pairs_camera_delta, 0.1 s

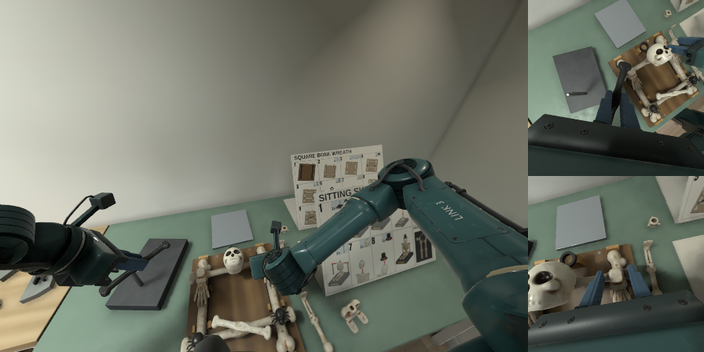R 6 245 534, -17 29 94, 96 -15 22, 42. L -271 184 376, 24 53 81, 86 28 -43, 15. Base. Camera 570, 0 -84 -55

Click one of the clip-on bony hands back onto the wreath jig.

R: position x=+0 y=+0 z=+0 grip=-40 | L: position x=+0 y=+0 z=+0 grip=-15 | base forward=+0 left=+0 turn_left=+0.0
